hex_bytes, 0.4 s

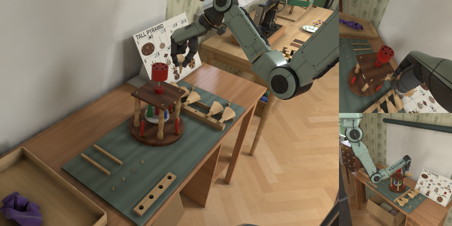R 85 544 990, -3 100 -1, -100 -3 4, 0, tips 20 43 148, 22 69 150, 8 53 76, -13 51 67. Base. Camera 821, 5 62 78, 100 -8 0

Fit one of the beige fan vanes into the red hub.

921B2A4FE7E8805477FED800800800800800800800800800800800800800800800
